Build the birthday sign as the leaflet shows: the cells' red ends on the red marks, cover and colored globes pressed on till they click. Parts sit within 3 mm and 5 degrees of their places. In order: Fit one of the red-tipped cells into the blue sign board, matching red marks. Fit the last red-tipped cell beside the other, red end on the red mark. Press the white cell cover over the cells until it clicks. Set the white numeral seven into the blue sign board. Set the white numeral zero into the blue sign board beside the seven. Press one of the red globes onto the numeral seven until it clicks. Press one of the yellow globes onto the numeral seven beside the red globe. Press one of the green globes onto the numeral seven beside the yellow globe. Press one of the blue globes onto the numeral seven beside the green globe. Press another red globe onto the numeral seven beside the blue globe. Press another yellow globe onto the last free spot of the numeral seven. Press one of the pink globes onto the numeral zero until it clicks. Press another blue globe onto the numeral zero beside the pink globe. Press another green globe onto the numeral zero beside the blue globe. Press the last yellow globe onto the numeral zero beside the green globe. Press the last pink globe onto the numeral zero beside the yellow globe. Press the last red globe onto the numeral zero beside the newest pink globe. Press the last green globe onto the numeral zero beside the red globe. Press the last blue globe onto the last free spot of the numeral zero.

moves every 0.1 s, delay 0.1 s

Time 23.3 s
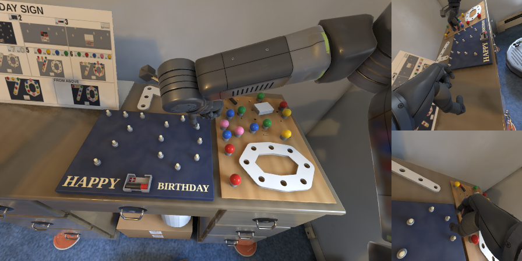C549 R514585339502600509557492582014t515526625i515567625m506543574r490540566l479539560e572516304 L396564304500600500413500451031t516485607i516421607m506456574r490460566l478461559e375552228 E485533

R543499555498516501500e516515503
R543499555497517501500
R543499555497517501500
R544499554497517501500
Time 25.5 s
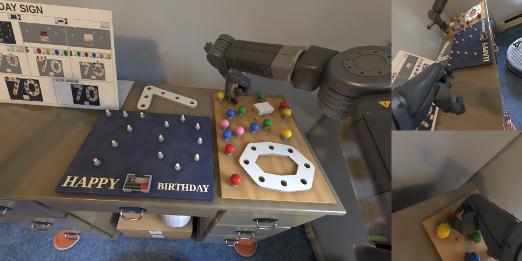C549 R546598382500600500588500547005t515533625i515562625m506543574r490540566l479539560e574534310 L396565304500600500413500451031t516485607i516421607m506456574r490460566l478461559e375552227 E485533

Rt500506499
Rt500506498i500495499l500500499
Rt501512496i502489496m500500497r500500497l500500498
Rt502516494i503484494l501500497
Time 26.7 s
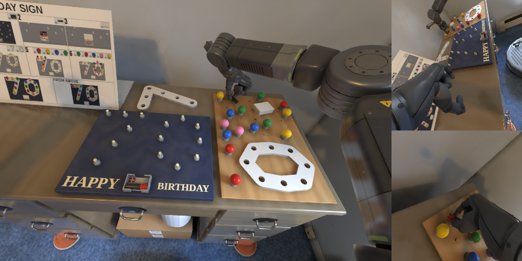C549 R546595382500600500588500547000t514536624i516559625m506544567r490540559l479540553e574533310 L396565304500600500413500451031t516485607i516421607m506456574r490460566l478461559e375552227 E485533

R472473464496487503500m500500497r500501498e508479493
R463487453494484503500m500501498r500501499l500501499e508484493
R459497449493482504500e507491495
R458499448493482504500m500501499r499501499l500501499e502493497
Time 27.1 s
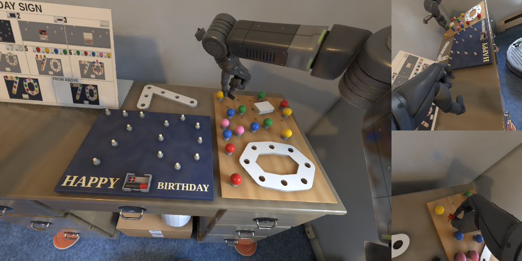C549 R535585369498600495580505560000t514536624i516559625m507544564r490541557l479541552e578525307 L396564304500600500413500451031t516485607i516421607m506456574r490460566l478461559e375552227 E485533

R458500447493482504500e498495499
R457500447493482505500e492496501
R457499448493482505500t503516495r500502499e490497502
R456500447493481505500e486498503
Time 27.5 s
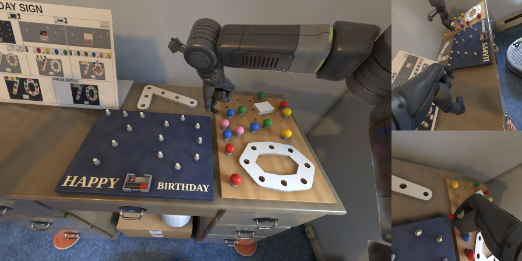C549 R518585348495599485562515577001t514536624i516559625m507545563r490542556l478542551e579522306 L396564304500600500413500451031t516485607i516421607m506456574r490460566l478461559e375552228 E485533

R457500448492482504500e482499504
R457500448492482504500e478499504
R457499447493482504500e475498504
R457499447493482505500e473500503
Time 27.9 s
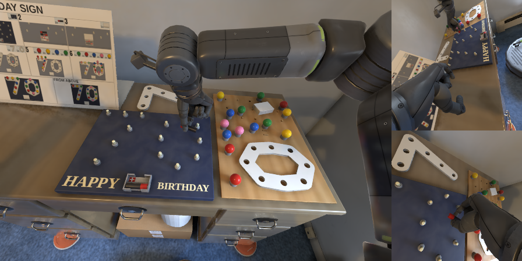C549 R501585326495596474540526588001t515536625i516559625m507545563r490543556l478542551e572521307 L396565304500600500413500451031t516485607i516421607m506456574r490460566l478461559e375552228 E485533

R458499448493482505500e471502503
R458500449493482504500e467502502
R462503454494484504500
R469506461495487503500
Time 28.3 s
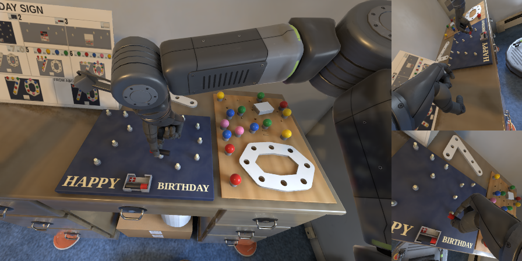C549 R484585305498593464515536592001t515536625i516559625m507545563r490543556l478542551e560521307 L396564304500600500413500451031t516485607i516421607m506456574r490460566l478461559e375552228 E485533

R482509476497492503500
R493511489498496502500
R499509497
R500504499
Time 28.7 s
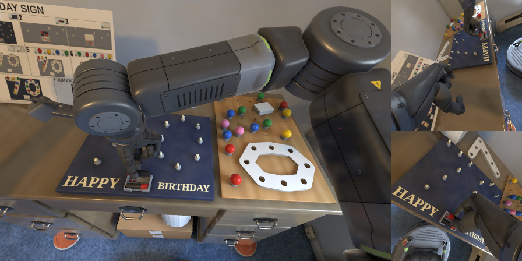C548 R475589294500591460501540591001t515536625i516559625m507545563r490543556l478542551e552524308 L396565304500600500413500451031t516485607i516421607m506456574r490460566l478461559e376552228 E485533

hold
hold
hold
hold
R501502499500499501500
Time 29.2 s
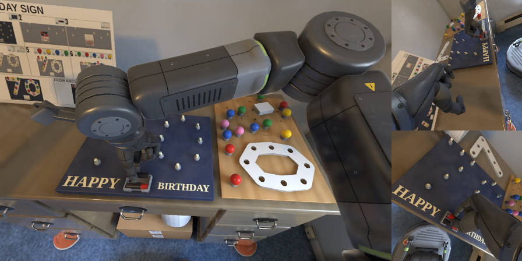C549 R475590293499591459501541591001t515536625i516559625m507545563r490543556l478542551e552524308 L396565304500600500413500451031t516485607i516421607m506456574r490460566l478461559e375552228 E485533

R501505498500499503500
R501507498
R501506499
R501503499
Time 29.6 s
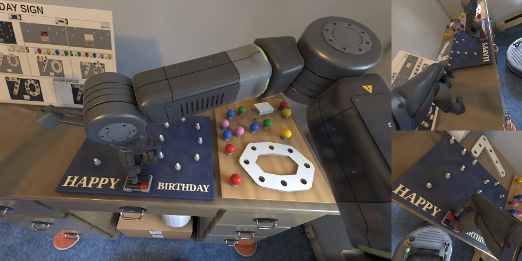C549 R474592293497591459499541591001t515536625i516559625m507545563r490543556l478542551e552526309 L396565304500600500413500451031t516485607i516421607m506456574r490460566l478461559e375552228 E485533

hold
hold
Rt501509497i501493498
Rt499500500i500499500
Rt500499500i500501500
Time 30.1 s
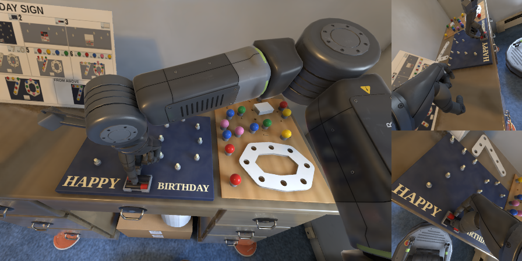C548 R474593293497591459499541591002t515535625i516559625m507545563r490543556l478542551e552526309 L396565304500600500413500451031t516485607i516421607m506456574r490460566l478461559e375552228 E485533

Rt500499500i500501500
R501500499t501499500i500502500
Rt501498500i500503500
Rt500489499i499510500m500499504r500498504l500499503
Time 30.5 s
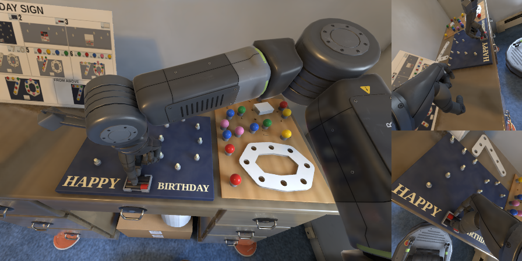C549 R474593293497591459499541591005t515533625i516561625m507545563r490543556l478542551e552526309 L396565304500600500413500451031t516485607i516421607m506456574r490460566l478461559e375552228 E485533

Rt500482499i499514500
Rt499487499i499514500m500499508r500498507l501498506
Rt500495500i500515501m500500505r500500504l500499503
Ri499514501m500500506r500500504l500500503
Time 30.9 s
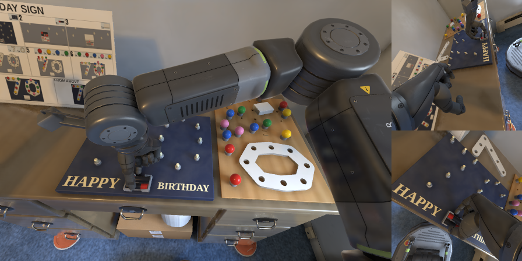C548 R474593293497591459499541591023t515518624i516568624m507544569r490541562l478540556e552526309 L396565304500600500413500451031t516485607i516421607m506456574r490460566l478461559e375552228 E485533

Ri499515501l500500502
Rt500501500i499515501r500500502
Ri499516502
R501498501i499516502r500499501l501500501
R502493502i499517502r500499501
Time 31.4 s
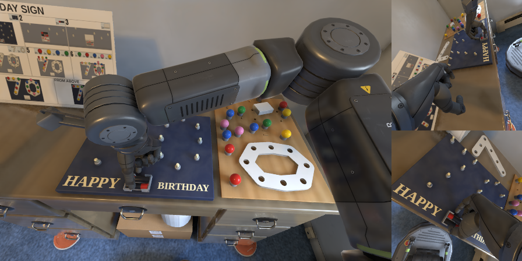C548 R474593293497591459499541591024t515519624i516571624m507544574r490541565l478540558e552526309 L396565304500600500413500451031t516485607i516421607m506456574r490460566l478461559e375552228 E485533

R504487502i499516501
R506480501i499511500l500499501
R507477499i500497500e507487496
R508481497i500488500
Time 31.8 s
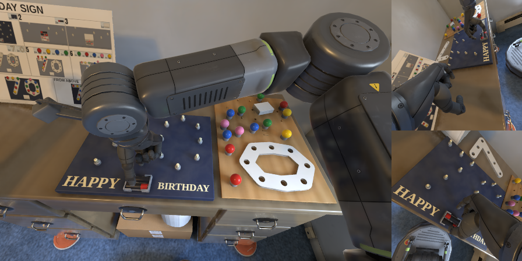C549 R475588294497591459499541591032t515519624i515588626m507544574r490540566l479539559e554524308 L396565304500600500413500451031t516485607i516421607m506456574r490460566l478461559e376552228 E485533

R507489497i500487499
hold
hold
hold
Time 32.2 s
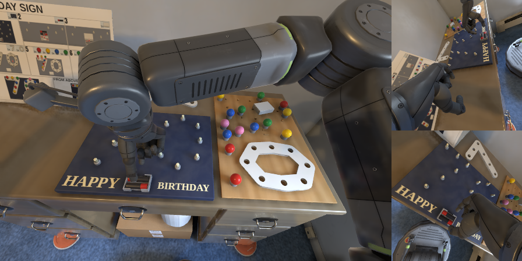C549 R477583293497591459499541591025t515519624i515575625m507544574r490540566l478539560e556521307 L396564304500600500413500451031t516485607i516421607m506456574r490460566l478461559e375552228 E485533

Rt500499500i500501500m499500501
Rt500493501i502509502m499501512
Rt500482501i503519501m498514535
Rt500474499i506525499m499537546
Rt500477498i506518499m501557536
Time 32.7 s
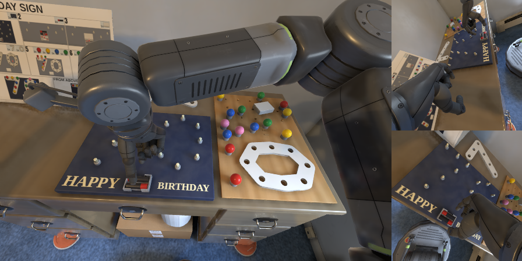C549 R477583293497591459499541591039t515511625i516585627m505545590r490540566l478539560e556521307 L396564304500600500413500451031t516485607i516421607m506456574r490460566l478461559e375552228 E485533

Ri506511498m502546515
Rt500494499i503505499m501527502
hold
hold
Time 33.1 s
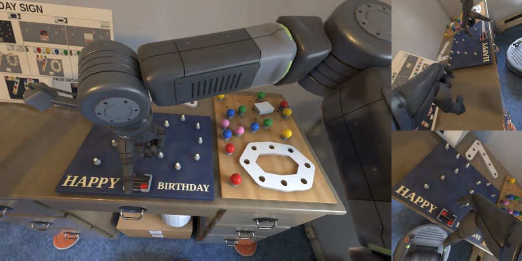C549 R477583293498591459499541591096t515488623i523605624m506603626r490540566l478539560e556521307 L396564304500600500413500451031t516485607i516421607m506456574r490460566l478461559e375552228 E485533

R509498505501499500500t500506501i500491501m500493499
R518498512503498499500t500511501i500488501m500489500
R530499522504497499500t500515501i500489500m500488500
R539500529505496498500t500513500i500489500m500487500
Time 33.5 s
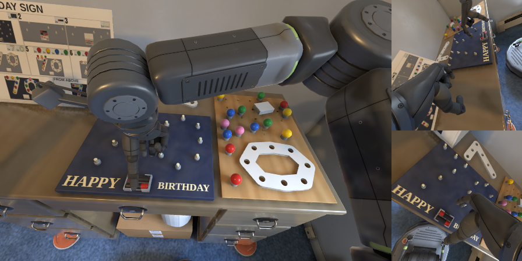C549 R481583295498592461498539592089t515494624i523597626m506599625r490540566l479539560e560521307 L396564304500600500413500451031t516485607i516421607m506456574r490460566l478461559e376552228 E485533

R548500536506495498500t500511500i500489500m500488500e547503496
R553499540507494497500t500505500i500496500m500497500
R555498541508494497500t500503500i500499500m500499500
R555499541508494497500t500502500i500499500m500499500
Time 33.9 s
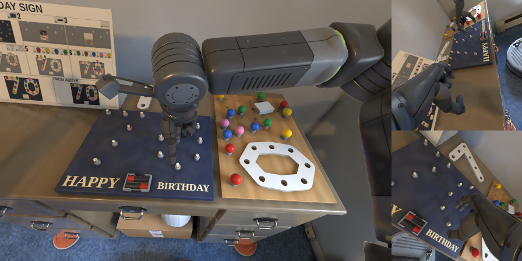C549 R498583310503595468493532594062t515508624i523585625m506586625r490540566l479539560e578522306 L396564304500600500413500451031t516485607i516421607m506456574r490460566l478461559e375552228 E485533

R555500540508494497500t500508500i500495500m500495500r500500499l500501499e548510484
R555500541508494497500t500501500i500499500m500499500r500500501l501500500e545510482
R555499541508494497500t500507500i500497500m500497500r500500499l501500499e541511481
R555499541508494497500t500497500i500501500m501500500r500500501l500500501e539513480
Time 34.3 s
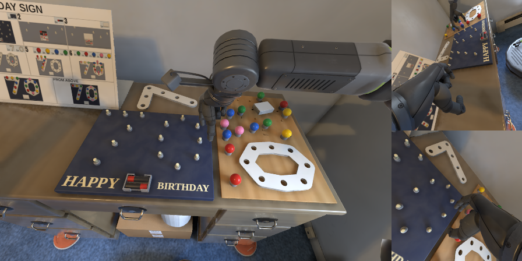C549 R520583327509597479486522596055t515513624i523582625m506583625r490540565l479539559e598527300 L396564304500600500413500451031t516485607i516421607m506456574r490460566l478461559e375552228 E485533

R555499541507494497500
R554499541507494497500
R555500541508494497500
R555500541508494497500e523512482
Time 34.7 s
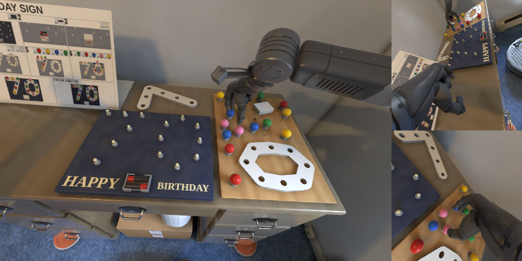C549 R542583345514598489478514597057t515511624i523583625m507583625r490540566l478539560e612533292 L395564304500600500413500451031t516485607i516421607m506456574r490460566l478461559e375552228 E485533

R554500540508495497500e519510483
R552501539508495497500e515509486
R546506533507495498500
R537512526505496498500
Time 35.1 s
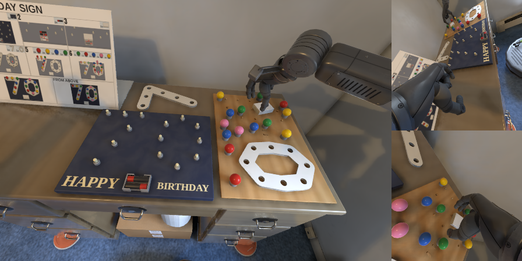C549 R563584363518598501471504596058t515511624i523583625m507583625r490540566l478539560e620537285 L395564304500600500413500451031t516485607i516421607m506456574r490460566l478461559e375552228 E485533

R522514515503498499500
R509514506
R502509500
R500504499501500500500
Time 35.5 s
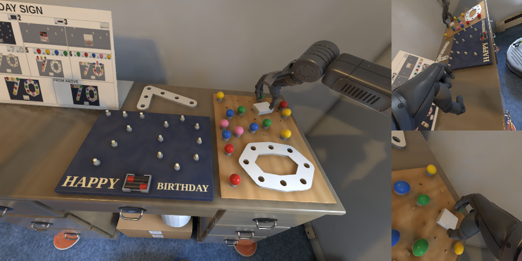C549 R573589370520598506467501595058t515511624i523583625m507583625r490540566l478539560e623541284 L395565304500600500413500451031t516485607i516421607m506456574r490460566l478461559e375552228 E485533

hold
hold
R500499499
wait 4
R499499499
hold
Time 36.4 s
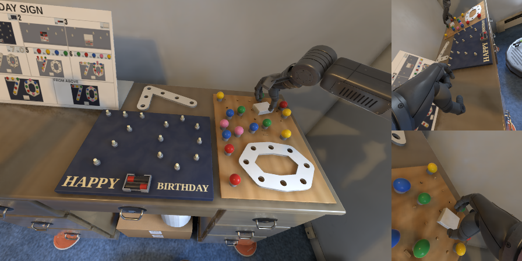C549 R574591370520598507468500595058t515511624i523583625m507583625r490540566l478539560e623541283 L395565304500600500413500451031t516485607i516421607m506456574r490460566l478461559e375552228 E485533

hold
hold
R501505499t500503500i500497500m500497500
R502511499t500505500i500495500m500495500
R503514499t500505500i500495500m500495500
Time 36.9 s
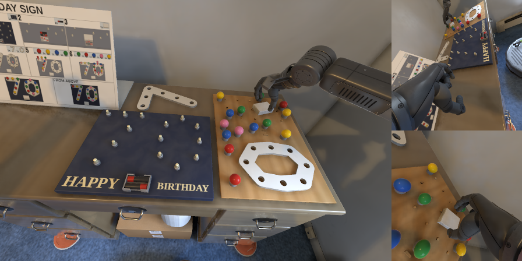C549 R573592371520598507467500595057t515511624i523583625m507583625r490540566l478539560e623542284 L395565304500600500413500451031t516485607i516421607m506456574r490460566l478461559e375552228 E485533

R502511500t500504500i500495500m500495500
R501506500t500504500i500495500m500495500
Rt500504500i500495500m500495500
Rt500499500i500495500m500495500
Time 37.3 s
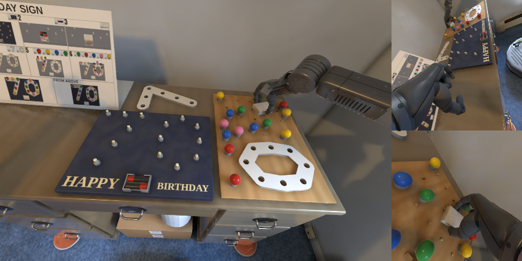C549 R574597371520598507467500595045t515516624i523576625m507576625r490540566l478539560e623543283 L395565304500600500413500451031t516485607i516421607m506456574r490460566l478461559e375552228 E485533

Rt500507499i500497499m499497499r500500499l501500499
Rt501522496i499492498m499492497r500500497l501500497
Rt503535490i499487497m499487495
Rt503535489i499484496m500485494r500500497l501500497
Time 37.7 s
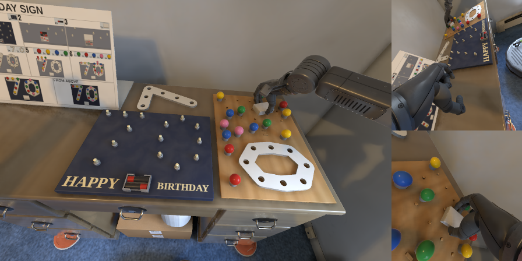C549 R574597371520598507467500595041t515517624i523574625m506574625r490540565l479539559e623543284 L395565304500600500413500451031t516485607i516421607m506456574r490460566l478461559e375552228 E485533

Rt503535489i498481496m500482494r500500497l501500497
Rr500500497
R500497499r500500497l500500498
R500490498r500500497l500500498
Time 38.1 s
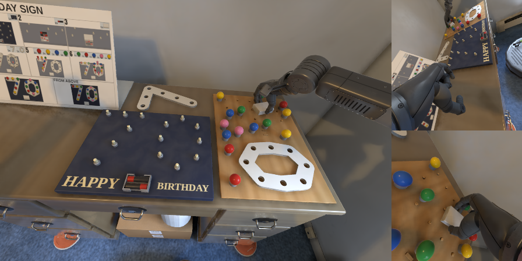C549 R574597371520598507467500595039t515519624i523573625m507574625r490540561l479539555e623543284 L395565304500600500413500451031t516485607i516421607m506456574r490460566l478461559e375552228 E485533

R498480497
R489470491500501500500t504536488r500501498l500501498e497489502
R479465483500502500500e496486502
R464473471500504500500e494488505
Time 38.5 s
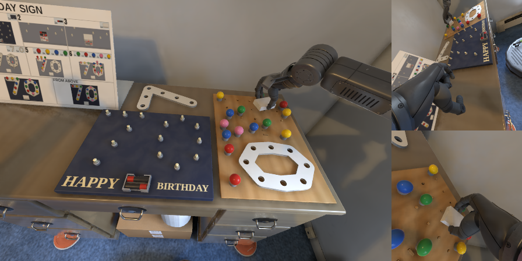C549 R571588368520598507468500595039t515519624i523573625m507573625r491540558l479540553e623541283 L395564304500600500413500451031t516485607i516421607m506456574r490460566l478461559e375552228 E485533

R453485462500505500500r499501499l500501499e490489509
R448496458500505499500e483489516
R446497457500505500500e480486518
R446500457499505500500r500501499l500501499e473486523
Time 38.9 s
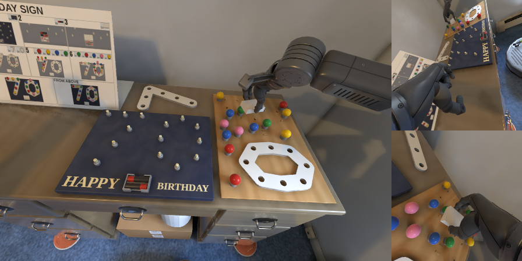C549 R553583354520598506474499597039t515519624i523573626m507574625r490541557l478541552e620536286 L395564304500600500413500451031t516485607i516421607m506456574r490460566l478461559e375552228 E485533

R447499457499505500500e467485525
R446499457499505500500e460483528
R447499457500505500500e453483527
R447499457500506500500e447482528
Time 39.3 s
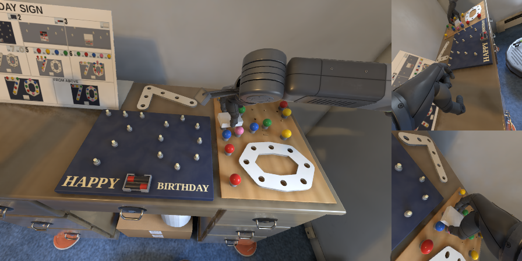C549 R532583336521598504481500598039t515519624i523573626m507574625r490542556l478542551e607530295 L395564304500600500413500451031t516485607i516421607m506456574r490460566l478461559e375552228 E485533

R447499457499506500500e440484525
R447499457499505500500e435485522
R447499457500505500500e431486517
R447499457500505501500e429484508
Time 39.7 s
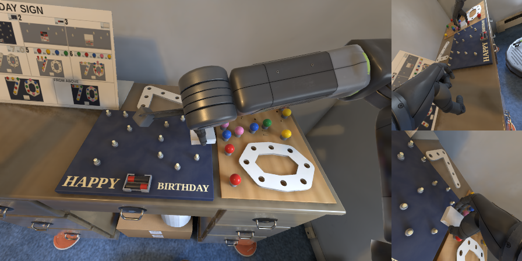C549 R510583319521598503489500599039t515519624i523573626m507574625r490542556l478542551e584523305 L395565304500600500413500451031t516485607i516421607m506456574r490460566l478461559e375552228 E485533

R447499458500505501500e426478498
R447499457499505500500e425481492
R448500457499505500500e428488488
R454502462500505501500e437494485
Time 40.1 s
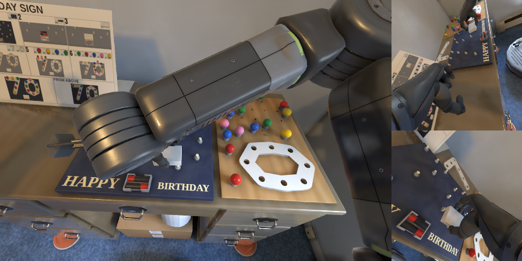C549 R489583301522598501496500600039t515519624i523573626m507574625r490542556l478542551e554516305 L396565304500600500413500451031t516485607i516421607m506456574r490460566l478461559e375552228 E485533

R462506468500504501500e448506489
R477510481e466519498
R490510491e485519503
R499509497e493511502
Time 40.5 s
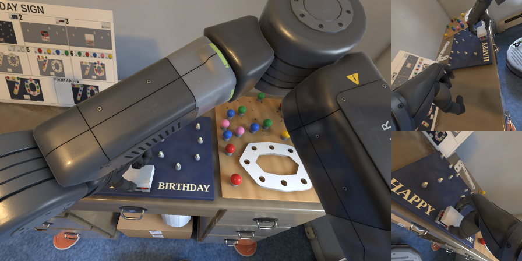C548 R476586291521598500501500600039t515519624i523573626m507574625r490542556l478542551e534517301 L396565304500600500413500451031t516485607i516421607m506456574r490460566l478461559e376552228 E485533

Re498504501
hold
R500500499
hold
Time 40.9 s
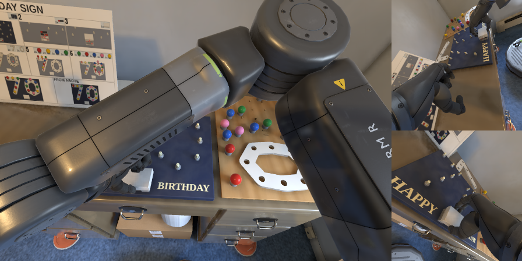C549 R475588290521598500501500600039t515519624i523573626m507574625r490542556l478542551e532520301 L396564304500600500413500451031t516485607i516421607m506456574r490460566l478461559e376552228 E485533

hold
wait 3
R502498500
R503499500
hold
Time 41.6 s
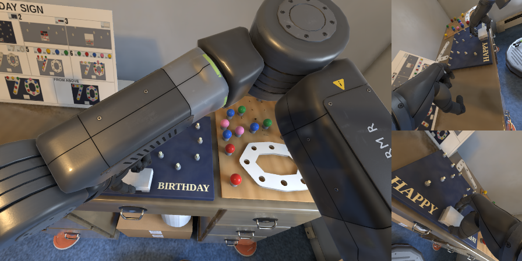C549 R475588290521598500501500600039t515519624i523573626m507574625r490542556l478542551e532520301 L396564304500600500413500451031t516485607i516421607m506456574r490460566l478461559e376552228 E485533

hold
hold
R499499497505501497500
R498501496510501494500
R498502496510500494500
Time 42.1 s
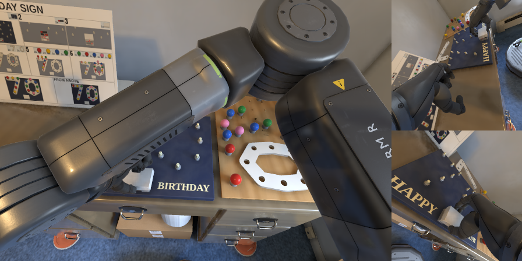C549 R475588290522598502501498600039t515519624i523573626m507574625r490542556l478542551e531520301 L396564304500600500413500451031t516485607i516421607m506456574r490460566l478461559e375552228 E485533

R500503497506500496500e487508497
R501503499
R501503500e499512505
R502502501e501508504
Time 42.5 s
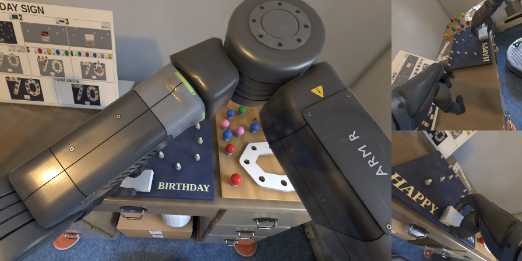C548 R475590290528595511501488599039t515519624i523573626m507574625r490542556l478542551e525521299 L396565304500600500413500451031t516485607i516421607m506456574r490460566l478461559e376552228 E485533

R504500502e503506504
R505499502497500502500e510502506
R505500503494500505500e515505509
R505501503493500506500e517506510
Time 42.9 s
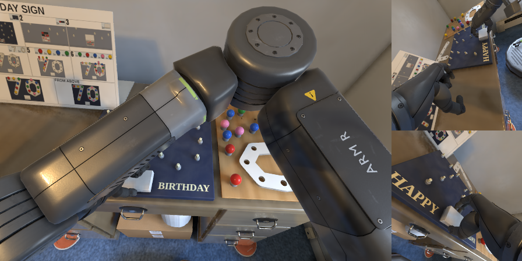C548 R476591290527596509501490600039t516519624i524573626m507573625r490542556l478542551e527524301 L396565304500600500413500451031t516485607i516421607m506456574r490460566l478461559e376552228 E485533

R504501502493501505500e514506508
R502501501495501503500
R501501500
R501501499
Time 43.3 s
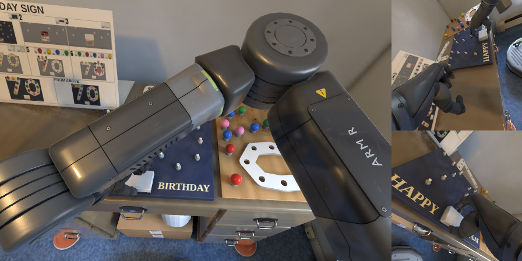C548 R476591291520598500501499600039t516519624i524573626m507573625r490542556l478542551e532526304 L396565304500600500413500451031t516485607i516421607m506456574r490460566l478461559e376552228 E485533

hold
hold
hold
R502502499
R502506499
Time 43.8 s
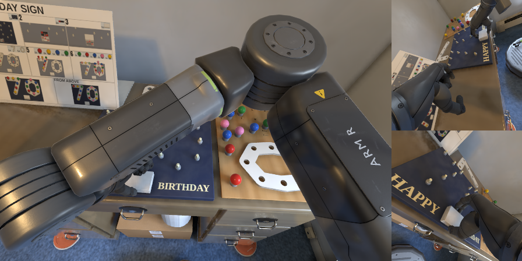C548 R475592290520598500502500600039t516519624i523573626m507573625r490542556l478542551e532526304 L396565304500600500413500451031t516485607i516421607m506456574r490460566l478461559e376552228 E485533

R502508499
R502509499
R502511499
R502511500
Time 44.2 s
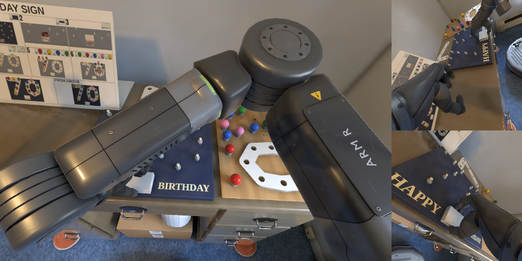C548 R475593291520598500502499600039t515519624i523573625m507573625r490542556l478542551e531527304 L396565304500600500413500451031t516485607i516421607m506456574r490460566l478461559e376552228 E485533

R503507500
R503503499
R503499499
R503497499
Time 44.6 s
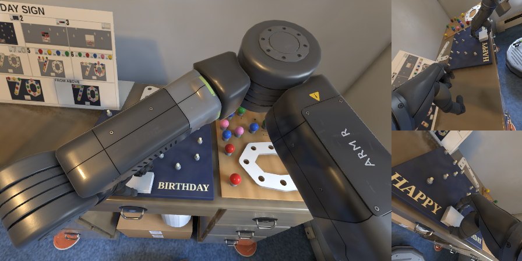C548 R475594291520598500502500600039t515519624i523573625m507573625r490542556l478542551e531527305 L396565305500600500413500451031t516485607i516421607m506456574r490460566l478461559e376552229 E485533

R502497499
hold
hold
hold
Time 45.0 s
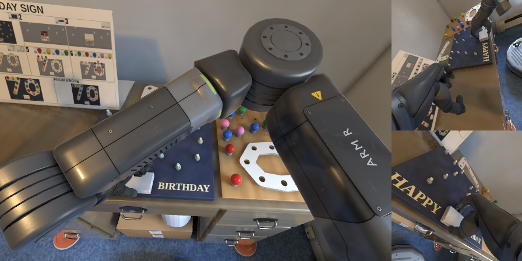C549 R475593290520598500501500600039t516519624i523573625m507573625r490542556l478542551e532527304 L396565304500600500413500451031t516485607i516421607m506456574r490460566l478461559e376552228 E485533

hold
R502497499
R502496499t502536488r500501499
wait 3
R502497500t501519496i499491498m499491497
R502498500t501500500i500499500m500499500
R502497500t500499500i500501500m500501500
R501494499t500499500i500502500m500502500
R500487499t499499500i500502500m500502500
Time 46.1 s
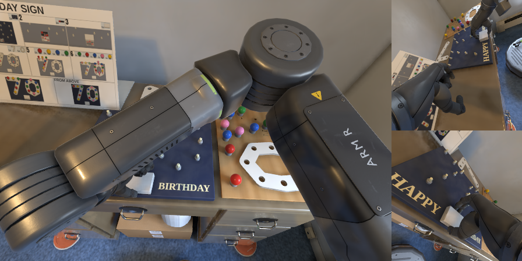C548 R476593290520598500501500600043t516516625i524574626m507574625r490543555l478542551e532527304 L396565304500600500413500451031t516485607i516421607m506456574r490460566l478461559e376552228 E485533

R499478500t500498500i500503500m500502500
R500463501t499493500i500507500m500508500r500499504l500498503e506478494
R504453504t499492500i500508500m499509500e514459487
R522456512500499502500t499495500m499506500r500498507l501498506e536446484
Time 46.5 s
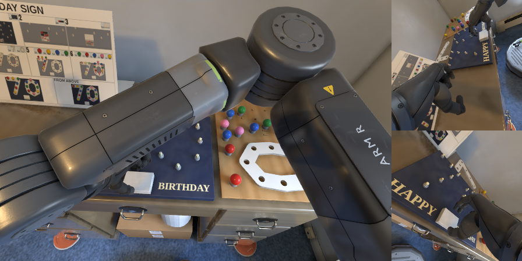C549 R475584291520598500502500600050t516513625i524579626m507578625r490542556l478541551e533522303 L396565304500600500413500451031t516485607i516421607m506456574r490460566l478461559e376552228 E485533

R542467521500498503500r500499504l501500504e558453488
R557481527500498504500r500500504l500500502e574477499
R563493530500498504500r500500502l500500502e578500505
R564498531500498503500t500501500r500500502e580511503
